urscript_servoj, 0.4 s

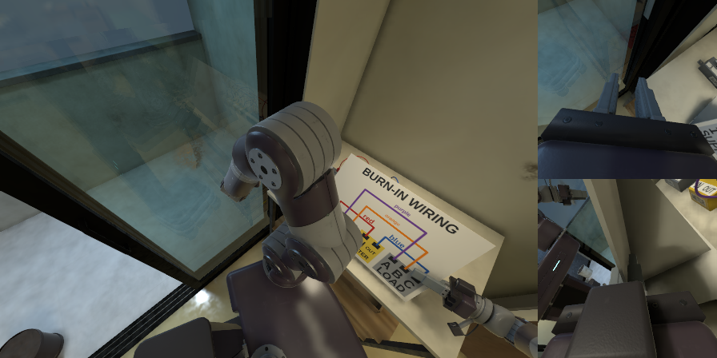R joints -4 58 32 54 -115 -95 63, 440 38 111, -45 87 -18, 81 32 -50, 7. L joints 114 -19 37 135 -75 -35 -145, 53 510 218, 30 68 -66, 91 -41 -1, 28. Torso joints 719. Base. Head 70 52. Camera -32 72 747, 21 58 -79, 94 -34 0
servoj([-0.0662, 1.0170, 0.5553, 0.9366, -2.0132, -1.6583, 1.1046]) # right
rq_move(236) # right
servoj([1.9918, -0.3287, 0.6386, 2.3629, -1.3084, -0.6109, -2.5316]) # left
rq_move(178) # left
set_torso([0.719])
set_base([0.000, 0.000, 0.0000])
set_head([1.2207, 0.9074])

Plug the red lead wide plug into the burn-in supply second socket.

servoj([-0.0647, 1.0584, 0.5498, 0.9127, -2.0070, -1.6658, 1.0900]) # right
rq_move(255) # right
set_base([0.000, 0.000, 0.0006])
set_head([1.2193, 0.9075])
